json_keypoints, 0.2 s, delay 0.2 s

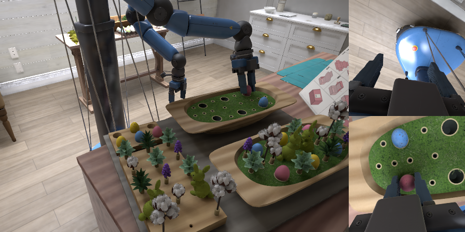R 583 148 904, 37 -20 -91, -47 -88 0, 32. L 198 220 682, 0 0 -100, 0 -100 0, 94. Base. Camera 826 -700 1339, -47 68 -57, 81 59 2
{"right": {"points": [538.9, 171.7, 1013.2, 595.7, 170.9, 904.3, 571.2, 124.9, 904.4]}, "left": {"points": [197.9, 220.3, 801.6, 197.7, 163.3, 681.6, 197.7, 277.3, 681.6]}, "base": [0.0, 0.0, 0.000]}

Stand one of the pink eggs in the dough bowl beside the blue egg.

{"right": {"points": [539.4, 170.9, 1009.2, 599.3, 177.5, 900.2, 567.9, 118.3, 899.9]}, "left": {"points": [198.0, 220.3, 801.8, 197.8, 163.2, 681.8, 197.8, 277.2, 681.8]}}
